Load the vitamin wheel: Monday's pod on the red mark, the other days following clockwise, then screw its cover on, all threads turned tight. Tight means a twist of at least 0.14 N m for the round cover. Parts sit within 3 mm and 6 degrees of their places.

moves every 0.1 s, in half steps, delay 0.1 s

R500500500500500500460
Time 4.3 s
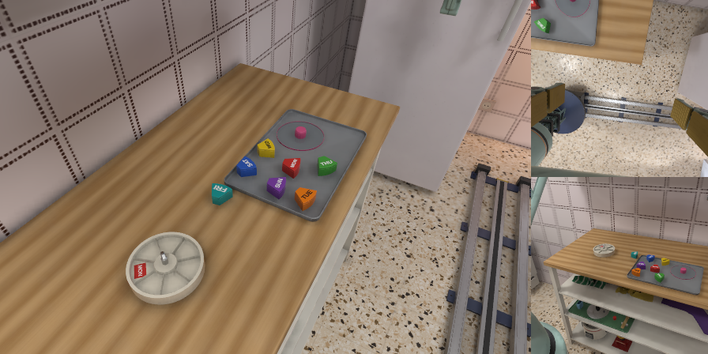C544 R611566467500600500549500587176e638426367

R489506495500496500460
R475516486500488500460
R450530472500474500500
R428544458500462500460
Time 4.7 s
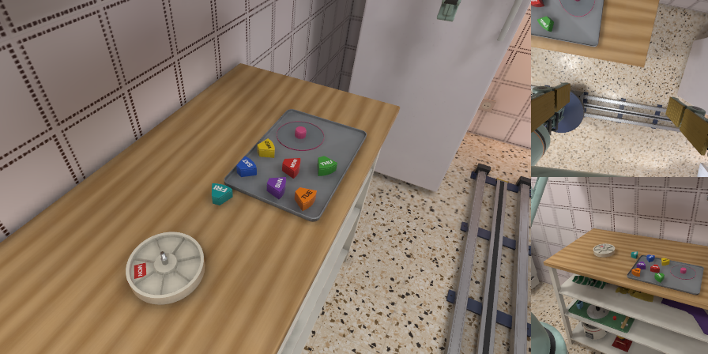C544 R606569464500600500540500592149e635426366

R412556450500456500460
R406562444500452500460
R405562443501450502460
R402562442500448503460
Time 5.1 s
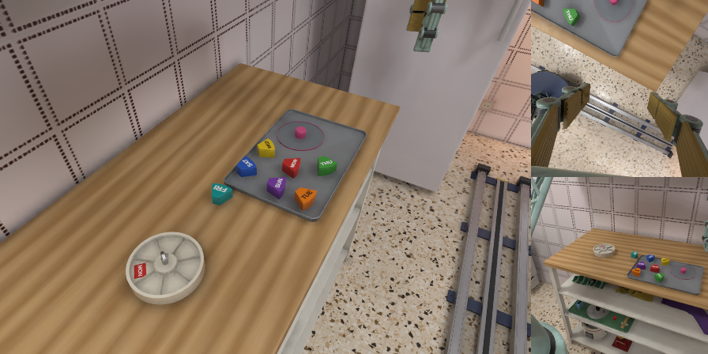C544 R586582453501600500506499600091e624428366

R402562442500448503463
R402562445498450504500
R402562442498450504500
R402562442498450504500
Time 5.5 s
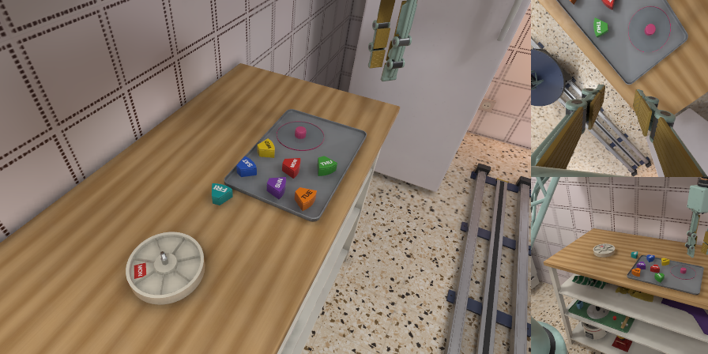C544 R565596441502600500468500595054e611432366

R402562442500450503500
R402562442498448504500
R402562442498448504500
R402562445499450506500
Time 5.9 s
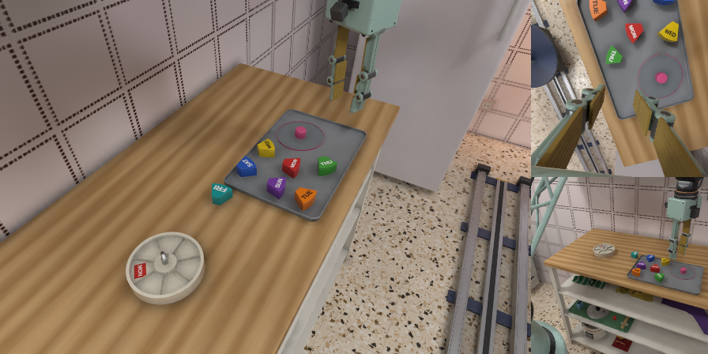C544 R545609428502600500435501576054e595439366

R402562442499450506500
R403564444498450504500
R412562450498454504500
R425560457499462506500
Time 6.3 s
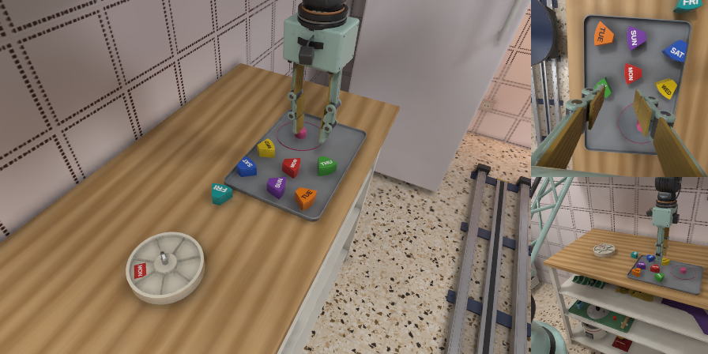C544 R525622416502600500412502548054e578447364

R450548472499474506500
R475534486
R493518497
R500506500501500504500
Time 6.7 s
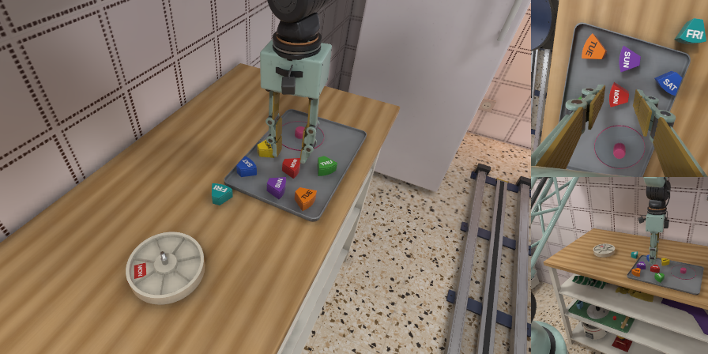C544 R518630412501600500407501537054e572452365

hold
hold
R500502503
R500512503
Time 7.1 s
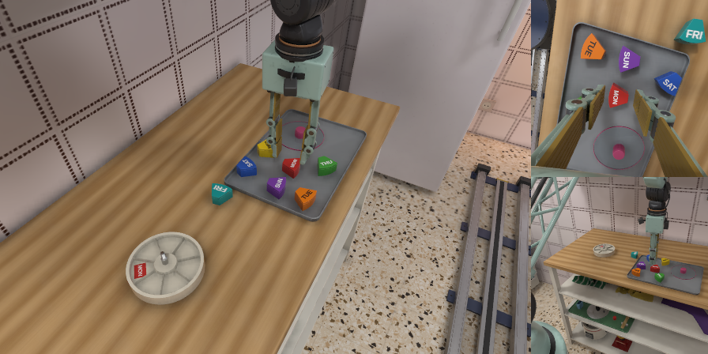C544 R518630412500600501407500537054e572452365

R501524504
R501532504500498500500
R501532502
R500526500
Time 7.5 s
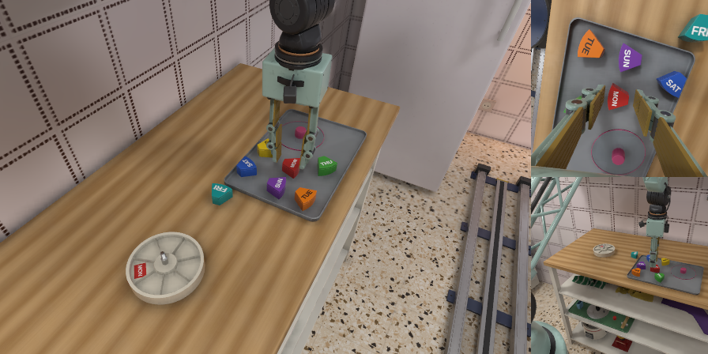C544 R518636413500600500407500536054e570456367

R500520500500500500460
R500510500500500500460
R500504500500500500460
R500502500500500500460
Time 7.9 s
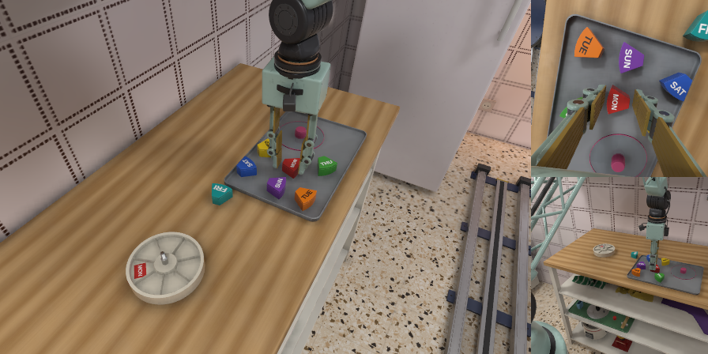C544 R518639413500600500407500536041e568458369

R500500500500500500460
hold
hold
hold
hold
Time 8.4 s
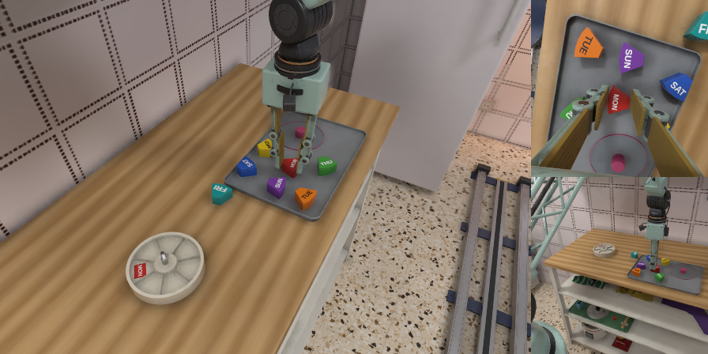C544 R518639413500600500407500536040e568457368

R501488502
R500474500
R495452496500506500500
R486442488500514500500
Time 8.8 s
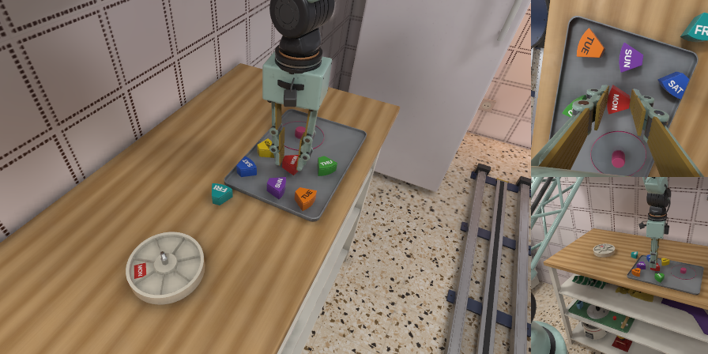C544 R518634413500600500407500538040e571454366

R469442470500530500500
R450452454499546498500
R437472442499560498500
R430488437499566498500
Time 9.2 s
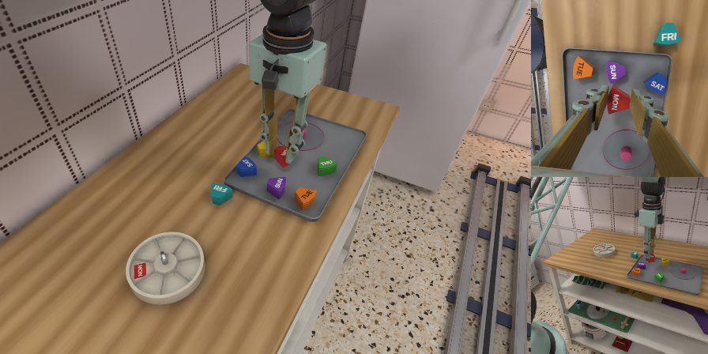C544 R508623404501600501424500565040e569449357

R426498435498568501500
R426500435498568501500
R427500436500568503500
R429502435500568503500
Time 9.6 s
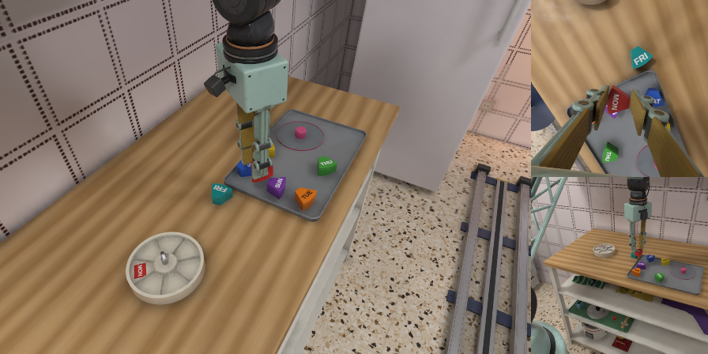C544 R493623390502600501466500594040e561452348

R428502434498570504500
R426500435498570504500
R427500436500568503500
R429500435500568503500
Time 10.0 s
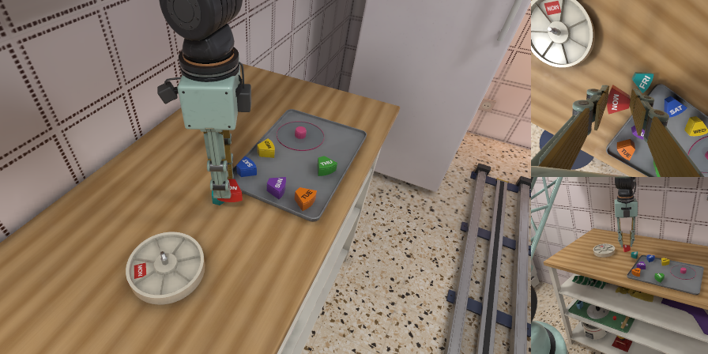C544 R478623376501600501517499599040e552455340

R427500436500568503500
R426500435498568504500
R428502433498568504500
R429502435500570503500
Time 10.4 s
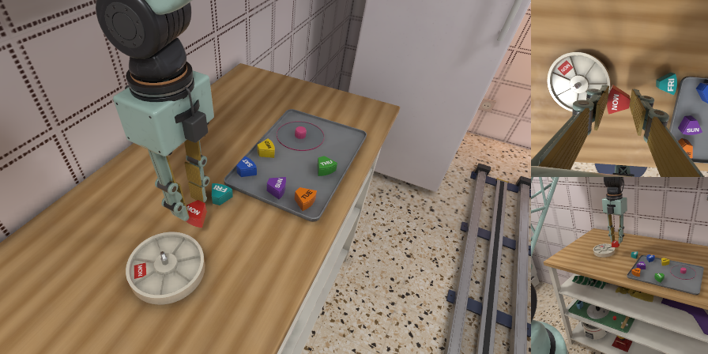C544 R462623362501600501563499578040e544460332

R427502436500568503500
R429502438500566503500
R438504444498560504500
R453504458498544504500
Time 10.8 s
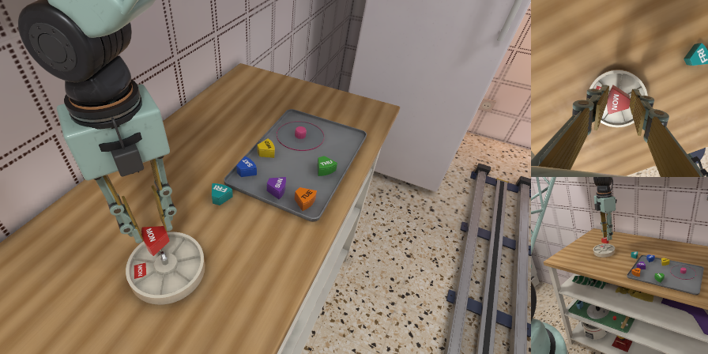C544 R447624349501600501592498539040e536466324

R471502474498528504500
hold
R499500498
R501500502498500501500
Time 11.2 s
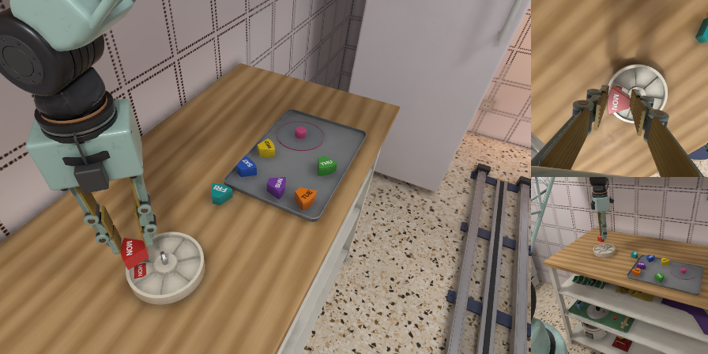C544 R444624346500600500596500527040e535467322

hold
hold
R502512499
R502524499500498500500
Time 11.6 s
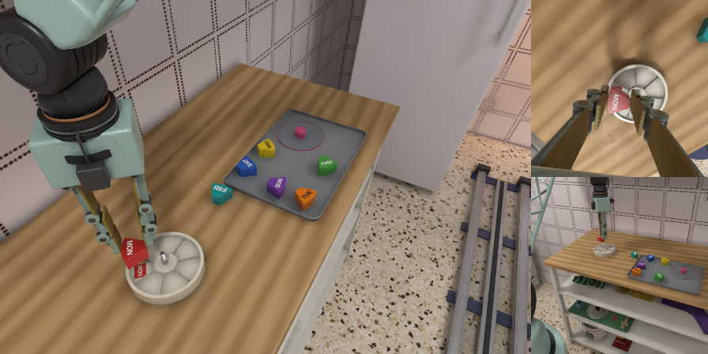C544 R444625346500600500596500527040e534468322

R502534499
R502532499
R500528500
R498524501
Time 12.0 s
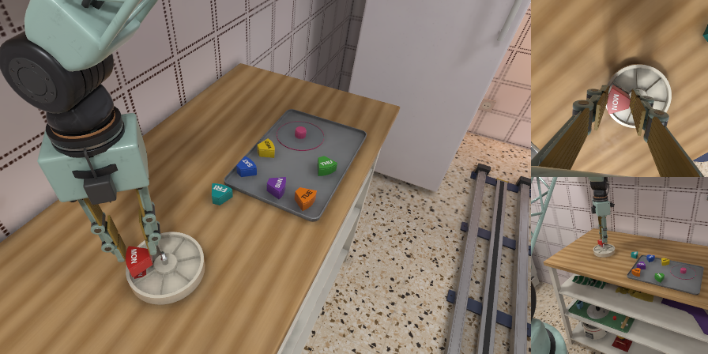C544 R444632345500600500596500528040e532471323

R500518500
R500514500
R500510500
R501510502
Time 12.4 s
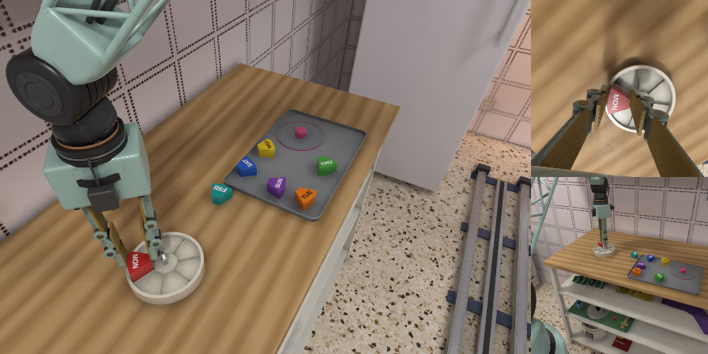C544 R444635345500600499596500527040e531473323

hold
hold
R502502499502500499510
R502502499502500499506
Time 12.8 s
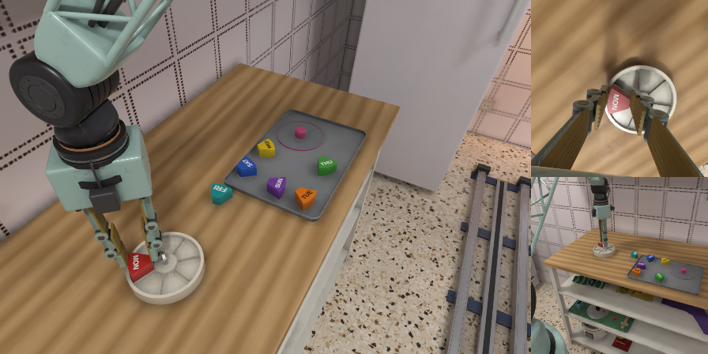C544 R444635345500600500596501527040e531473323

hold
R501502502
R500498500
R500488500
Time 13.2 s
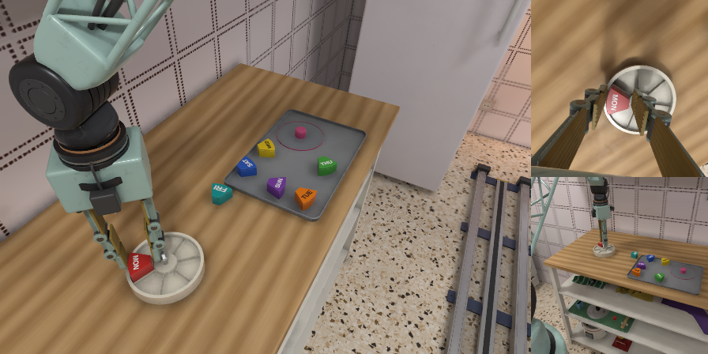C544 R444635345500600500596500527046e530473323

R501476502500498500507
R509468506500492500500
R520466510500484500500
R543478523500468500500
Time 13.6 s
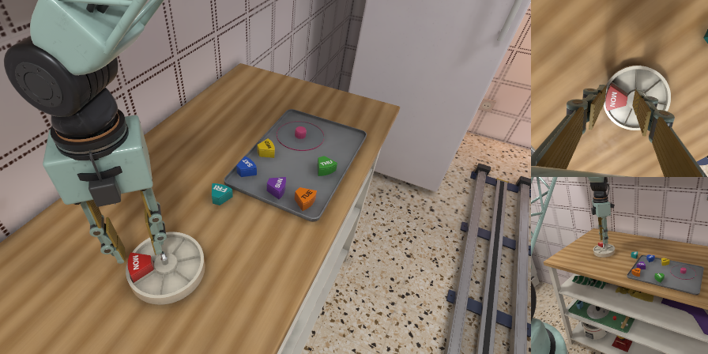C544 R446629346500600500594500533053e534469323

R563490533499450498500
R579500542499438498500
R586500544499434498500
R591498545500432497500
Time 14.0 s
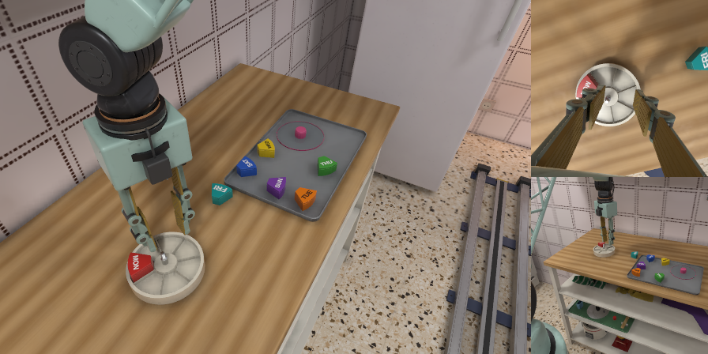C544 R462628355499600500572501569053e542461329

R590498547500432497500
R588500548500430497500
R588500548500430497500
R590500547502432496500
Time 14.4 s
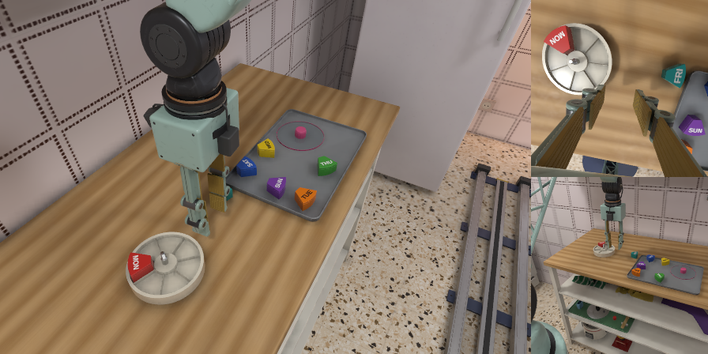C544 R480628365498600499528501596053e552454335

R590500547502432496500
R587498546502432496500
R587502546500432497500
R589502545500432497500
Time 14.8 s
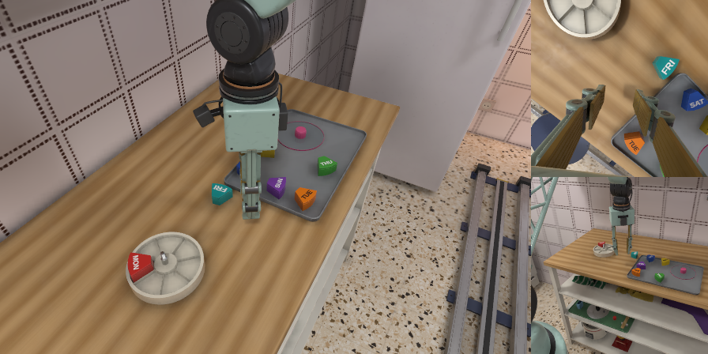C544 R499628375498600500478500598053e562448342

R590502547502432496500
R583510544502434496500
R578516540502438496500
R562518532502452496500
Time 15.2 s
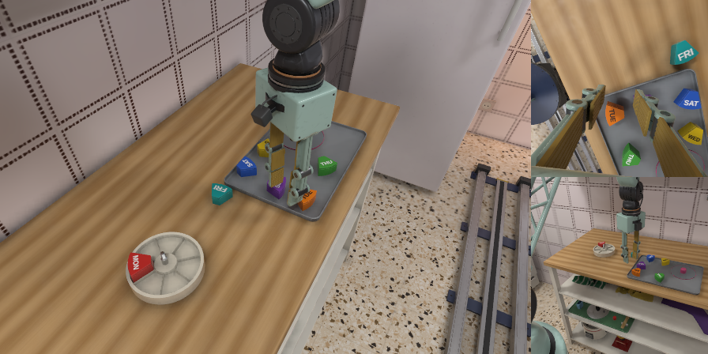C544 R517630384499600500435499576053e570445350

R540512521500468497500
R520506510500486497500
hold
hold
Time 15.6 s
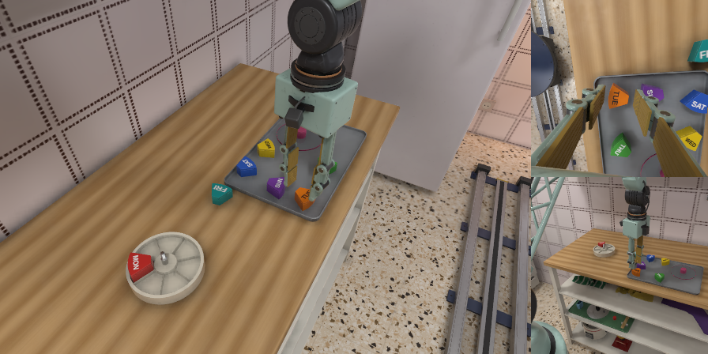C544 R523632387499600499424500565053e572445353

hold
R498510501
R498520501
R498528501502502499500
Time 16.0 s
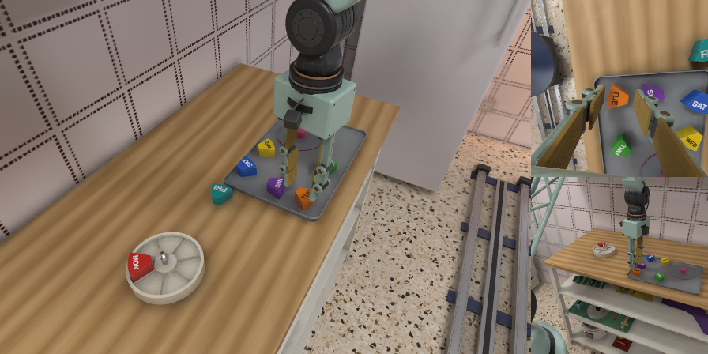C544 R523634387500600500424500565053e570447353

R500526500
R500522500500502500500
R500516500500500500460
R500508500500500500460
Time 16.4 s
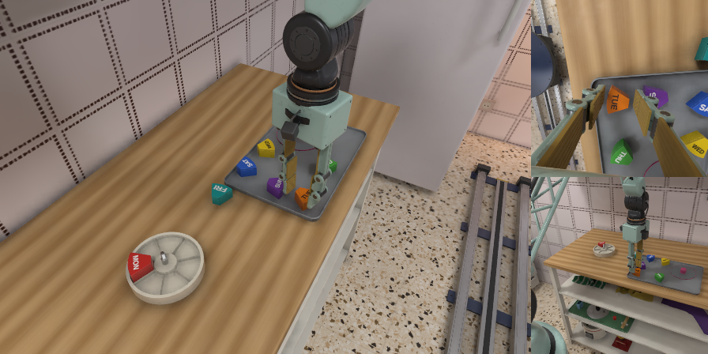C544 R523639387500600500425500566053e567450355

R500504500500500500460
R500502500501500502460
R500502500501500502490
R500502500500500500490
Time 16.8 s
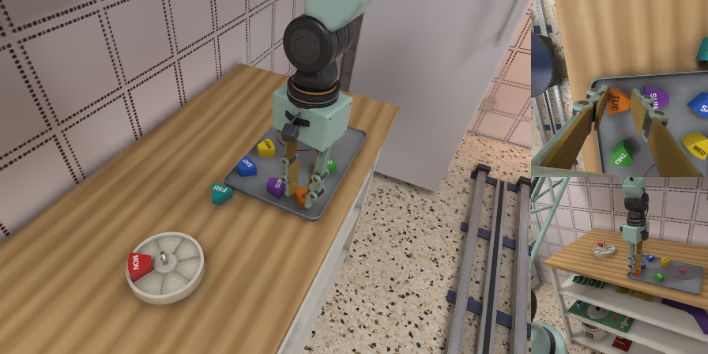C544 R523639387500600501425499566040e567450355

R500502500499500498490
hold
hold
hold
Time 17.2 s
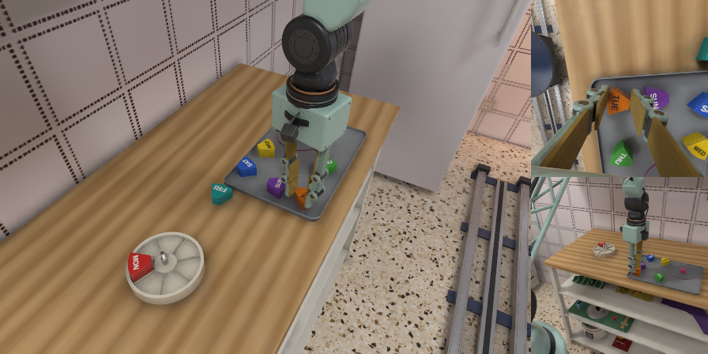C544 R523639387500600500425500566040e567450355

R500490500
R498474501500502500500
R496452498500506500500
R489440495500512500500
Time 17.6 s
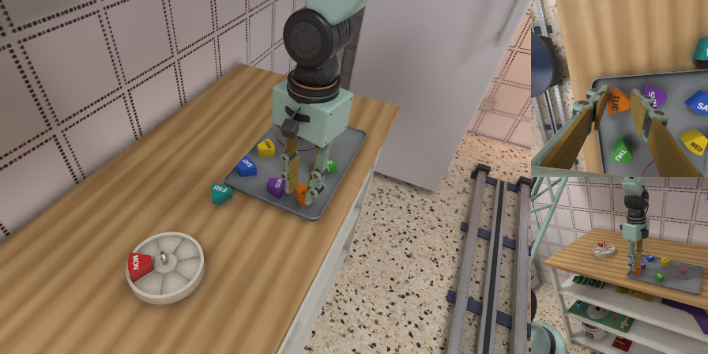C544 R522634387500600500427500568041e570447353

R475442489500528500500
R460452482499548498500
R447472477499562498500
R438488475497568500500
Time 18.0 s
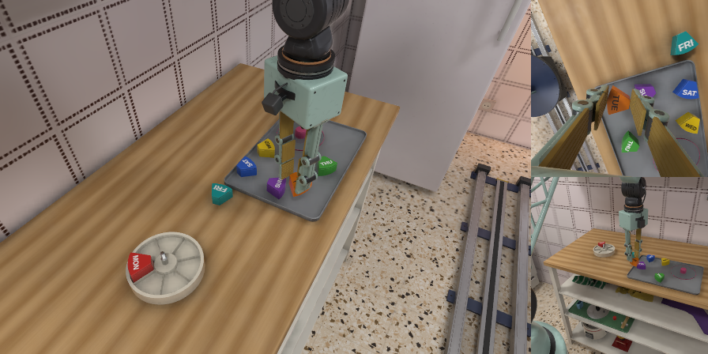C544 R515623384501600501452500588040e571442346

R436500472498572501500
R437502471500572503500
R437500471500572503500
R437500474500572503500
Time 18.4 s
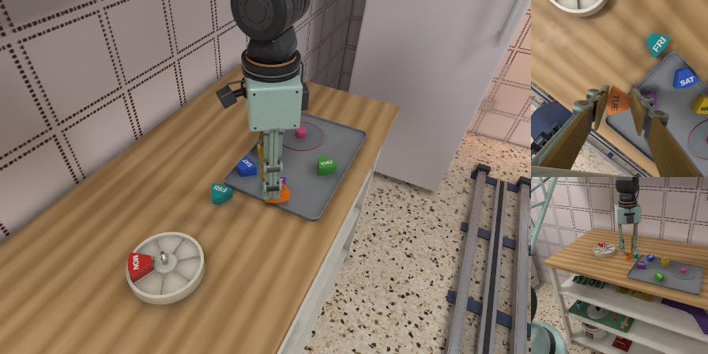C544 R501623378501600500503500600040e564446342

R437500474500572503500
R437500471500572503500
R437502471500572503500
R437502474501572502500
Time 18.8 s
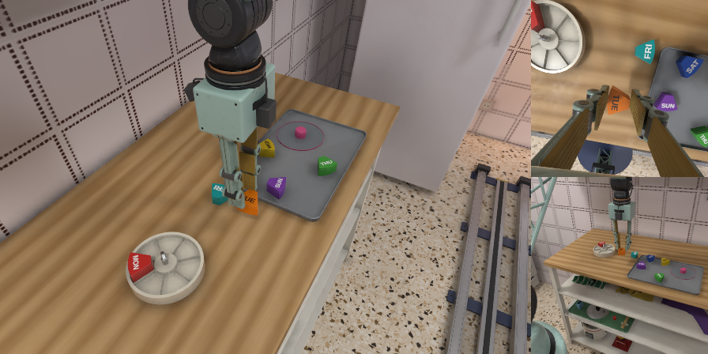C544 R488623372501600500554499584040e557450338

R437500474500574503500
R436500472500574503500
R439502473500572503500
R439500473500572503500
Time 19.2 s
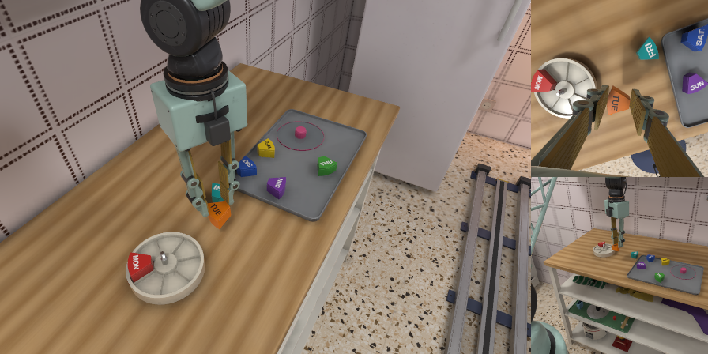C544 R475623366501600500590499543040e550455334

R439500473500572503500
R436500472500572503500
R436500472501572502500
R439502473501572502500
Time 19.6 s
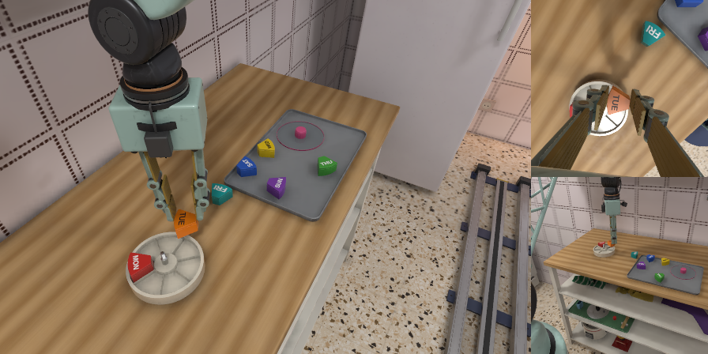C544 R461623360501600500600499491040e543460331

R440504474500568503500
R445504475500564503500
R457504481501550504500
R472504488501532504500
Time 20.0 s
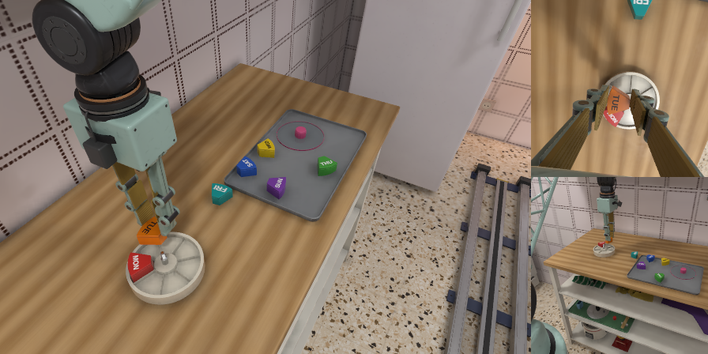C544 R450624355501600500585499447040e537466327

R488500494500516503500
R496500498
hold
hold
